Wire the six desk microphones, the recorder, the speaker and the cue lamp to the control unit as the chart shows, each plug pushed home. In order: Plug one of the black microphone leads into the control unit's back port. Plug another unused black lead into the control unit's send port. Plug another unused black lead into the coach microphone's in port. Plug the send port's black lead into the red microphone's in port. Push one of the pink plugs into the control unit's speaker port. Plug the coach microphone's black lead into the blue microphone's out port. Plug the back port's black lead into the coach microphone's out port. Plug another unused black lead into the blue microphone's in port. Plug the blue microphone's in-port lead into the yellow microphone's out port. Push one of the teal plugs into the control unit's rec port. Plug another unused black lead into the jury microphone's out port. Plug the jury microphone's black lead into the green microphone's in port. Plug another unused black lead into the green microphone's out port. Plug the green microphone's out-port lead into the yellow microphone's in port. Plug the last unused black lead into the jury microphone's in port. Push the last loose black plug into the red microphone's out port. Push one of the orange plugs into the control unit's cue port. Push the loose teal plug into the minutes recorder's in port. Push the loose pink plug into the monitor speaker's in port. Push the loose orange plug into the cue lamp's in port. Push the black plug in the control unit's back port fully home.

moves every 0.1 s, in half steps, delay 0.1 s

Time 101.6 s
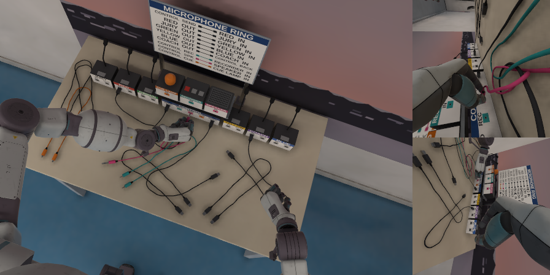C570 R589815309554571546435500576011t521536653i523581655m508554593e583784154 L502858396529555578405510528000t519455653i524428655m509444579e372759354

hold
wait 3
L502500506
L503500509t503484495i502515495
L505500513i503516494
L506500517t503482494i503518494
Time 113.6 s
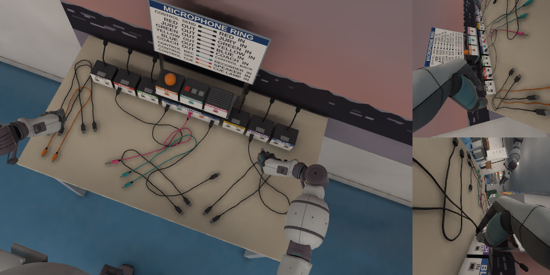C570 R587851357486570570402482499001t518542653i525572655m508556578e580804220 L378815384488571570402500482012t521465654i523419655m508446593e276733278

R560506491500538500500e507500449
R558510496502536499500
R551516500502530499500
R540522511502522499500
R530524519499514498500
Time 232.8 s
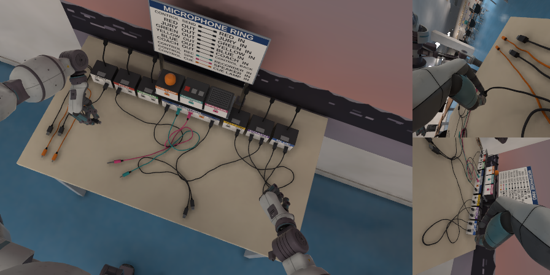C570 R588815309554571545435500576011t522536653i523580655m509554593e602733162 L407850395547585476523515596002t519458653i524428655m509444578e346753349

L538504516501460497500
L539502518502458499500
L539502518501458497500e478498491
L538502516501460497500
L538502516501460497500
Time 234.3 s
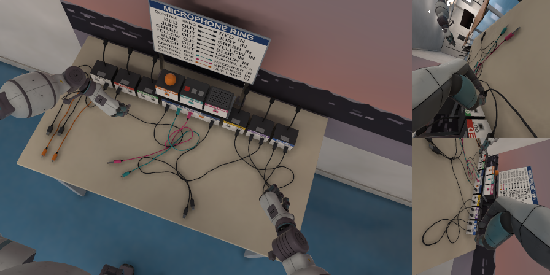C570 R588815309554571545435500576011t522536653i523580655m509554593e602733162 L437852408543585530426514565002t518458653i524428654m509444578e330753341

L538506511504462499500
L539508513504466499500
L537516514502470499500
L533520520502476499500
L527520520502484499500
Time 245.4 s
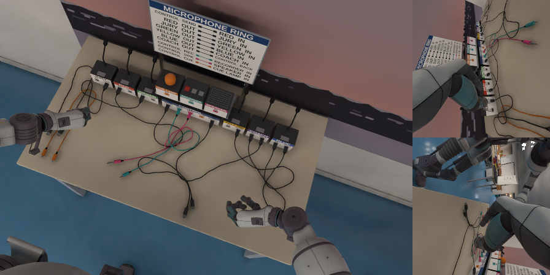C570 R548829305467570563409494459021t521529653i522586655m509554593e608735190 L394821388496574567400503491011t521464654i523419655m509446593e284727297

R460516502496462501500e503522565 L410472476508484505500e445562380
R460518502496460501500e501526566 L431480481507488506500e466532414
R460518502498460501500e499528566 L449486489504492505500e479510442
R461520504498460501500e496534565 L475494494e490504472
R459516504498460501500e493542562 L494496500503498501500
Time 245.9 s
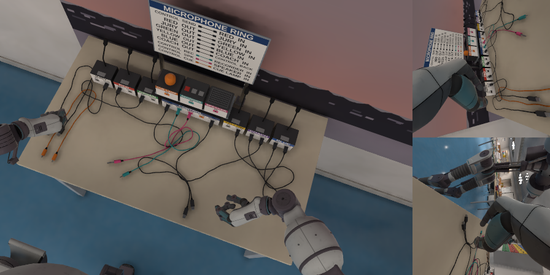C570 R537834304447571547429492430021t521529653i522586655m509554593e608741206 L378816383488571569401500483011t521464654i523419655m509446593e276736277

R459516504498462501500 L499498503
R458518503496462501500
R458516503498460501500e486534571
R456516503498460501500e483538570
R458516503497462499500
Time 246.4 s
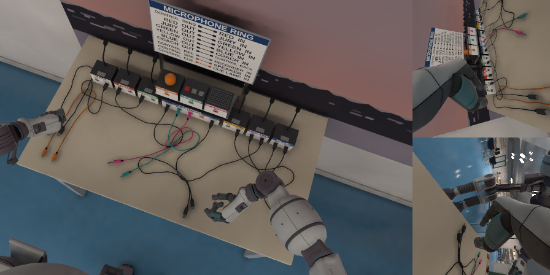C570 R525838304433570524458490410021t521529653i522586655m509554593e605751224 L378815384487570570402500482011t521464654i523419655m509446593e276736276

R461514504497462499500
R470510505497460499500
R476510505497460499500
R481508507497460499500e474508574
R485506506497460499500e473518565
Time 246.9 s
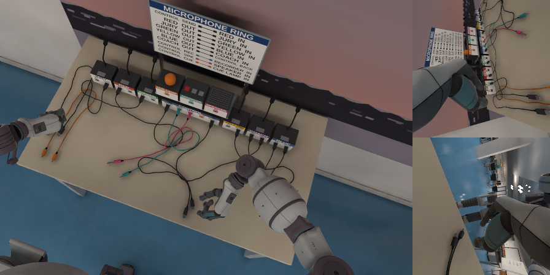C570 R518840303429570498492489401021t521529653i522586655m509554593e599756243 L378815384487570570402500482011t521464654i523419655m509446593e276736276

R487506505497462499500e469548548
R486508503497462499500e462578531
R487508505497460499500e455594523
R484508504497462499500e449598519
R485506501499472498500e461572514
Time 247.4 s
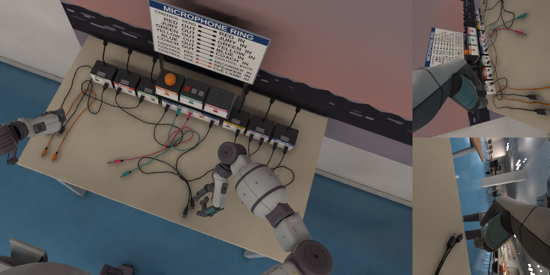C570 R515842304434570472526487404021t521529653i522586655m509554593e589774251 L378815383487570570402500482011t521464654i523419655m509446593e276736276

Re481532507
R497500499
hold
hold
hold
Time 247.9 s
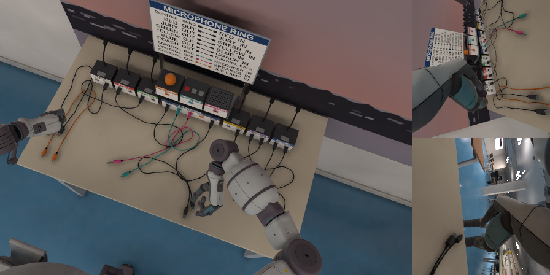C570 R514842304436571469532487406021t521529653i522586655m509554593e586778252 L378815383487570570402500482011t521464654i523419655m509446593e276736276

R504496500500506500500 L512506493t500501500i500499500
R512490498500512500500 L529512481503500501500t500503500i499497500e506490521
R524484495500520500500 L555518463507500502500e513484540
R532478495501528502500 L573524450510500503500i500498500
R536476493501534502500 L586530443511500502500
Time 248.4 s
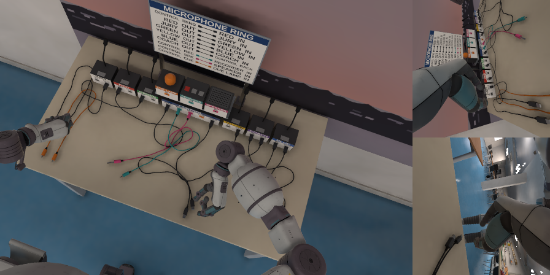C570 R518839303433571478519487403021t521529653i522586655m509554593e590776245 L387819377486568572402499482016t521467654i523417655m509446593e278734284

R536472493503538501500 L592530443513500501500e543492593
R538470493503538501500 L595532439513500500500e556502607
R538470493503538501500 L601536433513502500500
R538472493501540502500 L595530435511508500500
R538470493503540501500 L581524447507514502500
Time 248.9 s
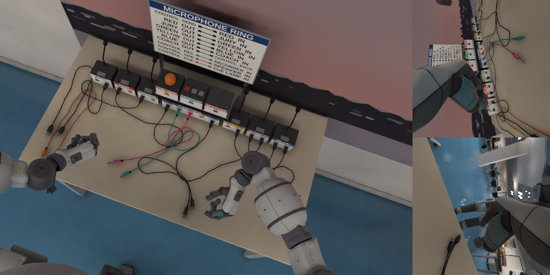C570 R527832303430571503485489402021t521529653i522586655m509554593e599769227 L411827362487560579401501484016t521467654i523416655m509446593e292735310

R537468491502540499500e527460424 L564518453503522501500
R534468489502540499500e524458425 L551514460497532499500
R535470491503540501500e519458425 L541510466496538500500
R535470491503538501500 L538508469496540500500
R539472490503538501500 L540508470493542498500
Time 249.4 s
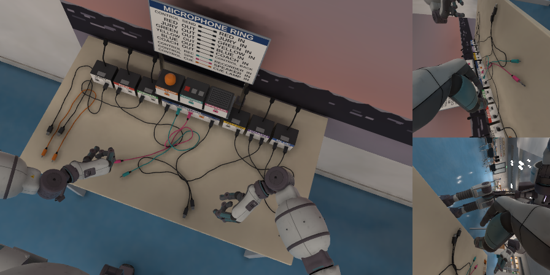C570 R536824302436571528451491413021t521529653i522586655m509554593e605759208 L425830351509560580401501511016t521467654i523416655m509446593e297736316

R543476489503540501500 L542508474493542498500
R546480485502540499500 L542506474494542500500
R549480484502538499500 L541506472494542500500
R551482483502538499500 L540506475492540503500
R551484483502540499500 L540506477492540503500
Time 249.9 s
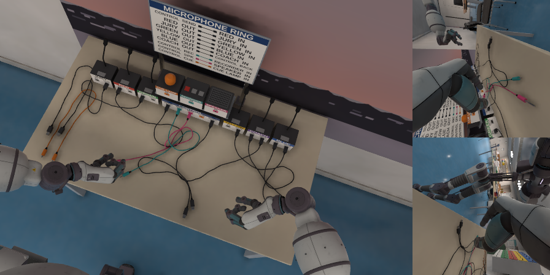C570 R549819299451572549424492435021t521529653i522586655m509554593e606747188 L438832343536564568411502545016t521467654i523416655m509446593e299735319

R551484483502540499500 L544506475494542502500
R553484483502540499500 L544508475494542502500
R551484483502538499500 L542506476494540502500
R552484485502538499500 L543504478492540503500
R549484484502538499500 L545506477493540505500
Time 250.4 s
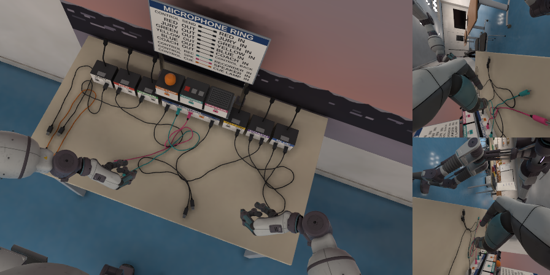C570 R563814296472572564406494466021t521529653i522586655m509554593e604733171 L450834335557567548433504574016t521467654i523416655m509446593e309733329

R549484484501540497500 L547506476495542504500
R550484486501540497500 L546508475495542504500e563502549
R550484486502540499500 L547508476495540504500e567504548
R550484486502538499500 L547506476496540506500e574500550
R550482486501538497500e479460454 L549504476498540505500e580496549
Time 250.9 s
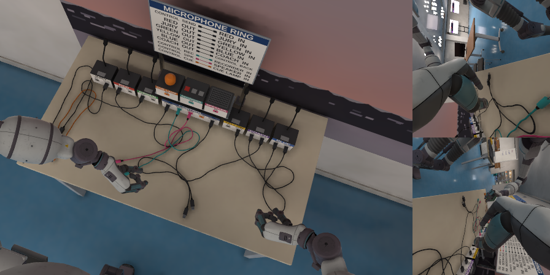C570 R577810292497571570400496501021t521529653i522586655m509554593e600719159 L462835328567570522464505593016t521467654i523416655m509446593e326732341

R550484486501540497500e477472455 L548508474496540506500
R551482488501540497500e476482453 L550506475498540505500
R549482488501538497500e478490457 L550506475498540507500
R549484488501538497500e478494459 L550508475498540507500
R549484488501540497500e480486469 L552506474498540507500
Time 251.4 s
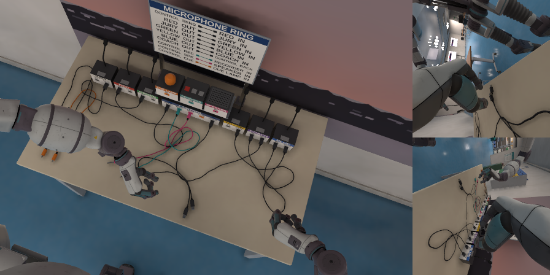C570 R591806289523571566406498535021t521529653i522586655m509554593e594714148 L475837320567574496500506600016t521467654i523416655m509446593e350732353

R550484490499540498500e483478472 L552508474498540507500
R548484491499538498500e486474480 L552508474500538506500
R550482492499538498500e489464493 L550506475500538504500
R543488490499534498500e492456503 L542508476500536504500
R534488494499528498500e495450510 L533504486501530504500
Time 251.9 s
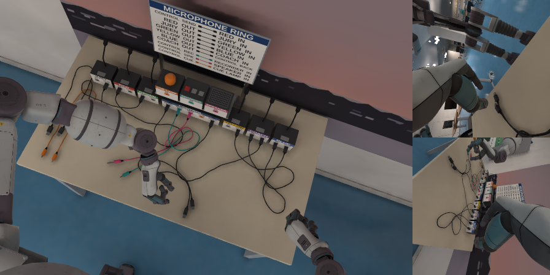C570 R605802286545572553424500565021t521529653i522586655m509554593e591706144 L487840312558576472534508594016t521467654i523416655m509446593e377734359

R528486496501524497500 L528502490502528506500
R524492495499520498500 L522506490502530506500
R520494497500516500500 L521506492502536506500
L518506496502540506500
R504500500 L519506493502540506500
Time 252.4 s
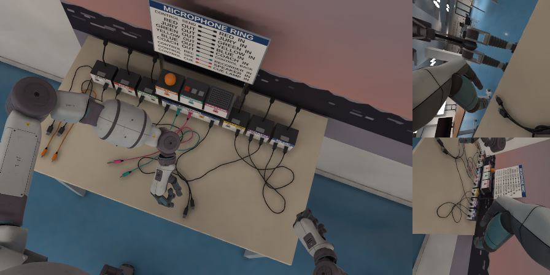C570 R611800285553571545435500576021t521529653i522586655m509554593e591694150 L492841310545579458560509580016t521467654i523416655m509446593e397734359

L519506493504540505500
L517504494505540507500e579504488
L515506494505540507500e565526487
L515506494504540505500e553546487
L515508494504540505500e558538483
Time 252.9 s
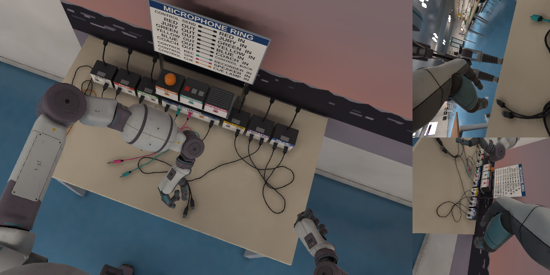C570 R612800285553571545435500576021t521529653i522586655m509554593e591694150 L495842308524581447584510553016t521467654i523416655m509446593e415739357

L517508494506540504500
L518504491508540504500
L517508489506540504500
L517508489506540504500
L516506492507542502500
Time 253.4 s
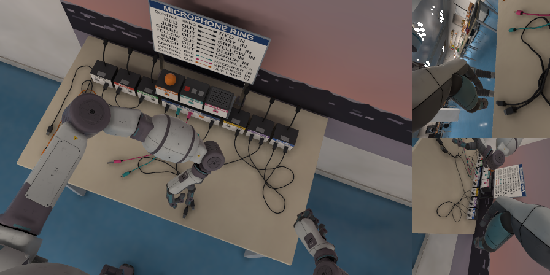C570 R612800285553571545435500576021t521529653i522586655m509554593e591694150 L499844306502584445597511521016t521467654i523416655m509446593e433740351

L514506491507542502500e557508475
L514508491507540502500e541534478
L515518488507536502500e532552477
L516528490507534502500e532556476
L517540489504530500500e530558472
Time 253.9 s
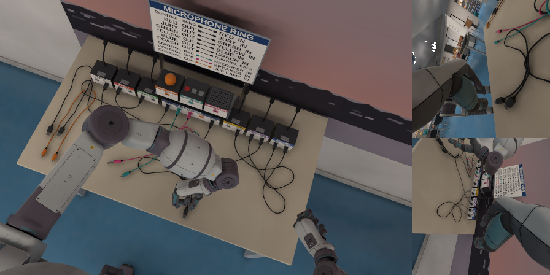C570 R612800285554571545435500576021t521529653i522586655m509554593e591694150 L502847304483586452598512487016t521467654i523416655m509446593e444748345

L514552486504528500500e526566471
L513548489504522500500e516564475
L510538492504516499500e507558478
L505524496e497544486
L501510497502504499500e491530493
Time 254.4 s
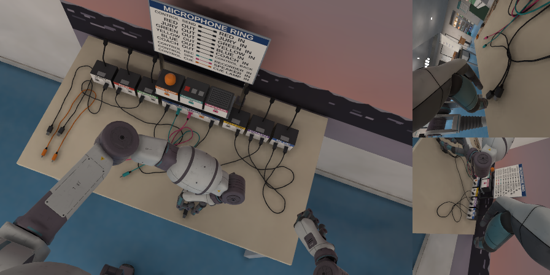C570 R612800285553571546435500576021t521529653i522586655m509554593e591694150 L505857302475587458595513470016t521467654i523416655m509446593e448763339

hold
L499502498502500499500
hold
hold
hold
L501502502496498501500e497512497
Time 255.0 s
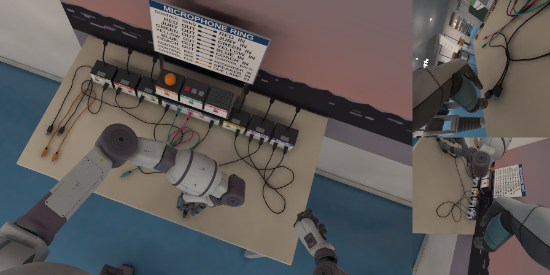C570 R612800285553571545435500576021t521529653i522586655m509554593e591694150 L504858302475587459594513470016t521467654i523416655m509446593e447765338

L501506504493496505500e495526493
L501512502491496505500
L501512502493498505500
L501510502
L500512500498498501500
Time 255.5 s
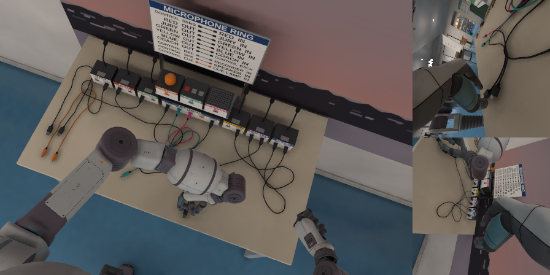C570 R612800285553571546435500576021t521529653i522586655m509554593e591694150 L504859303473584453595514471016t521467654i523416655m509446593e447770337

L500512500
L500510500500500500500
L500508500
L500508500
L501506502
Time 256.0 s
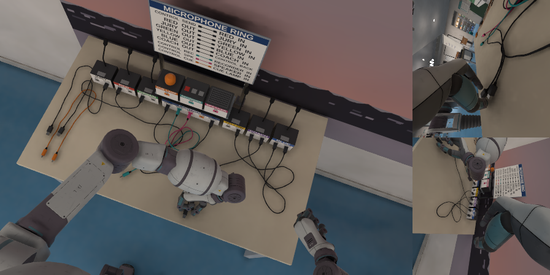C570 R612800285553571545435500576021t521529653i522586655m509554593e591694150 L504862302473584453595515472016t521467654i523416655m509446593e447771336

L500500500
hold
Lt502501500
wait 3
L500506500
L501512502e498516494
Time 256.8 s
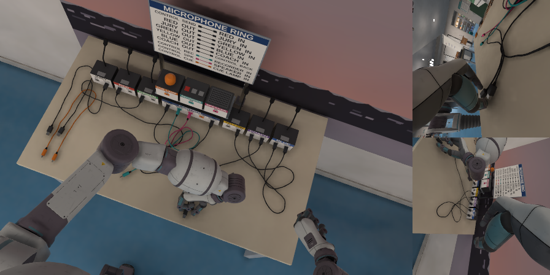C570 R612800285553571546435500576021t521529653i522586655m509554593e591694150 L504862302473584453595514472016t521467653i523416655m509446593e447771336

L500512500
L497510499
Lt505502501
hold
Lt504500501i500503500
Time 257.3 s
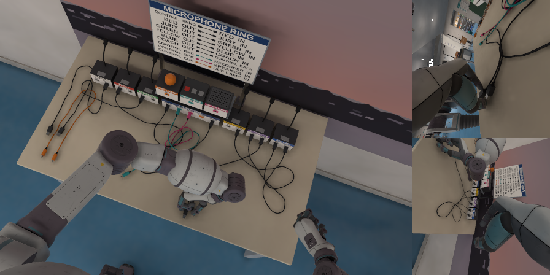C570 R611800285553571545435500576021t521529653i522586655m509554593e591694150 L505863303474584452595513472015t518466653i523416655m509446593e446773336

Lt503496501i500506500
Li500506500
Lt503495500i501506500
Lt504493500i501506500
Lt504493500i501506500
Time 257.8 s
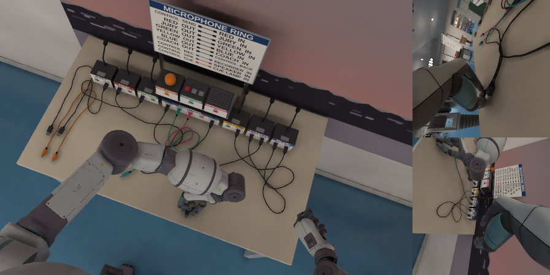C570 R612800285553571545435500576021t521529653i522586655m509554593e591694150 L505863303474584452595513472007t517463653i524425655m509446593e446773336

Lt504494500i501506500
Lt504495499i500504499
Lt505489497i502510496m500500498
Lt505482495i502515494m500501496
Lt506480494i503516494
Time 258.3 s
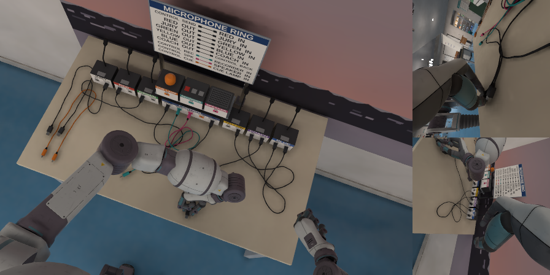C570 R612800285553571545435500576021t521529653i522586655m509554593e591694150 L505863303474584453595514472002t517460653i525430654m509446590e446773335

Lm500500496
Lm500500496
Li502516494m500500496
Lm500500496
L497504499
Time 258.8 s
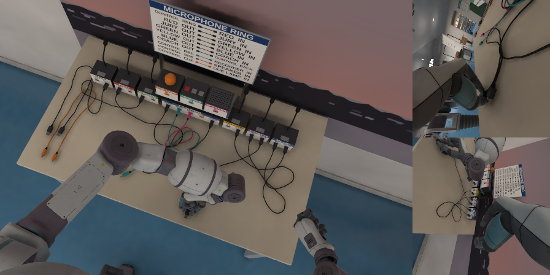C570 R612800285553571546435500576021t521529653i522586655m509554593e591694150 L505863303473584453595514472001t516459653i525430654m509446584e447773335

L497498499500498500500t507481495m500500496
L497490499500494500500
L496478501500488500500t507484496i502513496m500499497
L496470501500482500500t506489498i501508498
L494474507498474501500t505490498i501507498m500498498
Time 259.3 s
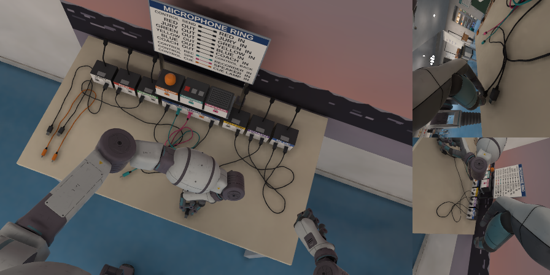C570 R612800285553571546435500576021t521529653i522586655m509554593e591694150 L504859303478584451597514479002t518459653i524429655m509445579e444772338

L493482509498466501500t504491498
L492488514498462501500t504489497i502510497e467478525
L490490514500460500500t503490497i501509497e473454531
L492490514500460500500t503488497i501510497e471452532
L492492512498460501500t504486496i502512496e457478527
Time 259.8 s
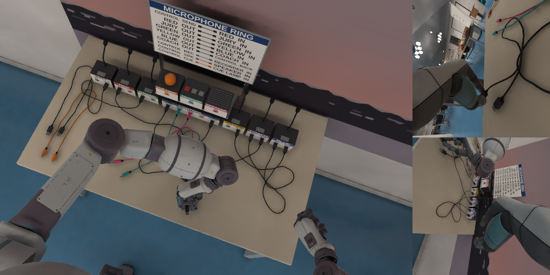C570 R612800285553571546435500576021t521529653i522586655m509554593e591694150 L503856305494585447598514512003t519460653i524429655m509444578e435765344

L491492512497460499500t504484495i502514495e445496524
L490490514499458498500t504483495i502515495
L490490512497458499500t505481494i503517494
L489492510497458499500t505481494e428518514
L490492512497460499500e428520512
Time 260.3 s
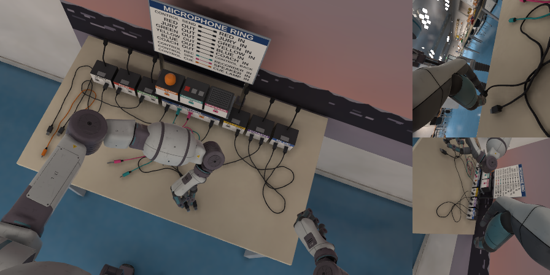C570 R611800285553571546435500576021t521529653i522586655m509554593e591694150 L502853308514584448587514547002t518459653i525429655m509444578e420766350

L491492510499460498500e428514512
L491492510500460500500t504485496i501515495
L491492510500458500500t505483495i502516494
L491492510497458499500t505482495i502517494
L490492512497460499500
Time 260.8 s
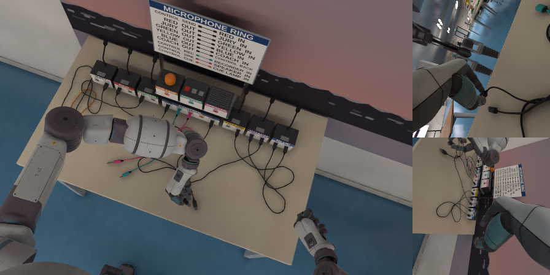C570 R612800285553571546435500576021t521529653i522586655m509554593e591694150 L500851311531585457565514575002t518459653i525429655m509444578e402768352

L487492522499460498500
L482494532499460498500
L474498550499460498500
L468500565499460498500
L464502575499460498500
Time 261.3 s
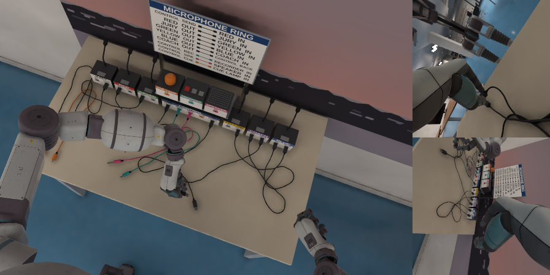C570 R612800285553571546435500576021t521529653i522586655m509554593e591694150 L496850322544585471534514593002t518459653i524429655m509444578e382768353

L463504578499460498500t505483495i503515494
L465502579499458498500t504485496i502514495
L466500576499458498500t504491497i501508497e428490490
L466502576499460498500
L465500579502460499500t504491498i501507498
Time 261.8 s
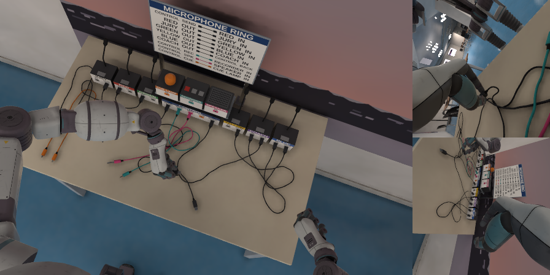C570 R611800285553571546435500576021t521529653i522586655m509554593e591694150 L487850343553584488499515599003t518460653i524429655m509444578e363766350

L464502577502460499500
L466500576501460497500t503489497i501509497
L466502576499460498500t503487496i502512496
L466502576500460500500t502486496i502514496
L469502578502460499500t503484496i503515495
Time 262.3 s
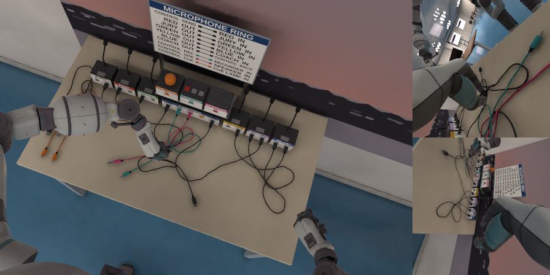C570 R611800285553571546435500576021t521529653i522586655m509554593e591694150 L479851364553585507464515592003t519459653i524428655m509444578e349765347

L469502578502458499500t503482495i503517494
L468502576501458497500i503517494
L468500576501460497500
L468502576502460499500
L469500578502460499500
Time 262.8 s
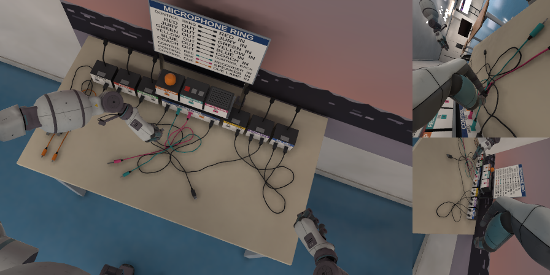C570 R611800285553571546435500576021t521529653i522586655m509554593e591694150 L470851385547584526433514573002t518459653i525429655m509444578e340764343

L471500577502460499500
L471502577502460499500
L476504573502462499500
L479510565502466499500
L486518554502470499500
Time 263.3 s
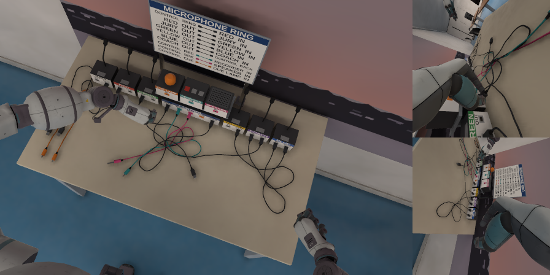C570 R612800285553571546435500576021t521529653i522586655m509554593e591694150 L463852405535584541413514546002t518459653i525429655m509444578e337762342

L492522541502476499500
L500520528502484499500
L500514517502490499500
L501508508t504487497i501512496
L501502502500498500500t504492498i500507498
